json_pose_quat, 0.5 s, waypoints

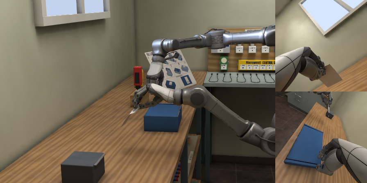R 730 -108 137, -6 -16 -99, 32 93 -17, 19, tips 16 33 134, 25 68 136, 7 69 135, -11 69 132. L 736 383 190, 79 0 -62, -62 0 -79, 0, tips 18 -44 134, 26 -56 136, 6 -58 134, -11 -53 130. Base. Camera 441 1839 566, 19 -96 -21, -98 -19 -3
{"right": {"position": [0.730, -0.108, 0.137], "rotation": [0.016, -0.166, -0.982, 0.084], "gripper": 0.019, "thumb": [0.016, 0.033, 0.134], "index": [0.025, 0.068, 0.136], "middle": [0.007, 0.069, 0.135], "ring": [-0.011, 0.069, 0.132]}, "left": {"position": [0.736, 0.383, 0.190], "rotation": [0.309, -0.634, 0.638, -0.308], "gripper": 0.000, "thumb": [0.018, -0.044, 0.134], "index": [0.026, -0.056, 0.136], "middle": [0.006, -0.058, 0.134], "ring": [-0.011, -0.053, 0.130]}, "base": [0.000, 0.000, 0.000]}

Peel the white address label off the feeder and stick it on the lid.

{"right": {"thumb": [0.015, 0.033, 0.135], "ring": [-0.011, 0.070, 0.132]}, "left": {"position": [0.720, 0.260, 0.187], "rotation": [0.308, -0.637, 0.635, -0.310], "thumb": [0.014, -0.053, 0.130], "index": [0.024, -0.049, 0.133], "middle": [0.006, -0.053, 0.131]}}
